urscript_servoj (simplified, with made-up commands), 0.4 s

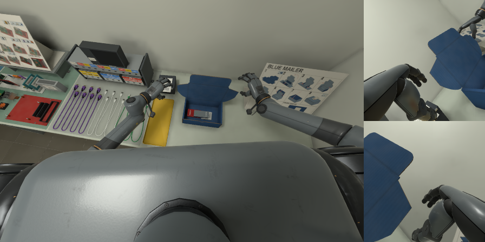R joints -2 77 -42 107 97 30 -30, 536 -373 988, 67 15 -73, 71 16 68, 68, tips 17 5 123, 27 89 125, 6 89 125, -16 89 121. L joints 0 32 -35 91 -47 11 70, 535 64 969, 47 -41 -78, -57 53 -63, 68, tips 16 -4 124, 27 -88 125, 6 -89 125, -16 -88 121. Torso joints 839. Base. Head -3 69. Camera 107 -2 1568, 36 -2 -93, -5 -100 0
right: servoj([-0.0407, 1.3499, -0.7246, 1.8746, 1.6928, 0.5308, -0.5239])
right: rq_move(75)
right: set_thumb([0.017, 0.005, 0.123])
right: set_index([0.027, 0.089, 0.125])
right: set_middle([0.006, 0.089, 0.125])
right: set_ring([-0.016, 0.089, 0.121])
left: servoj([-0.0028, 0.5536, -0.6191, 1.5802, -0.8286, 0.1855, 1.2204])
left: rq_move(75)
left: set_thumb([0.016, -0.004, 0.124])
left: set_index([0.027, -0.088, 0.125])
left: set_middle([0.006, -0.089, 0.125])
left: set_ring([-0.016, -0.088, 0.121])
set_torso([0.839])
set_base([0.000, 0.000, 0.0000])
set_head([-0.0514, 1.1987])

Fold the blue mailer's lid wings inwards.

right: servoj([-0.0446, 1.3527, -0.7232, 1.8795, 1.6976, 0.5352, -0.5296])
right: rq_move(76)
right: set_thumb([0.017, 0.004, 0.123])
right: set_index([0.028, 0.089, 0.125])
left: servoj([0.0934, 0.2797, -0.5253, 1.3932, -0.8064, 0.1543, 1.0779])
set_base([0.000, 0.000, -0.0003])
